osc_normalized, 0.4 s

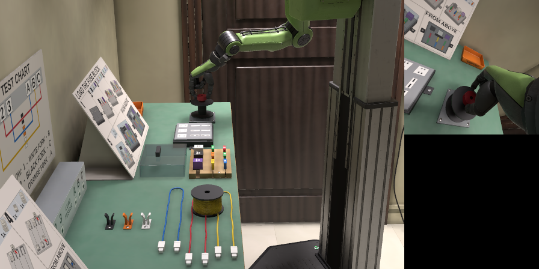R 353 -316 893, -1 0 -100, 87 -49 0, 17, tips 11 24 124, 18 68 125, 6 44 70, -11 41 62. Base. Camera 792 1608 1527, -21 -91 -37, -97 23 -2

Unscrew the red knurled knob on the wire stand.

[0.000, 0.000, 0.000, 0.000, 0.000, 0.000, 1.00, -0.026, 0.034, 0.006, 0.025, -0.027, 0.000, 0.000, 0.000, 0.000, 0.000, 0.000, 0.000, 0.000, 0.000, 0.000]
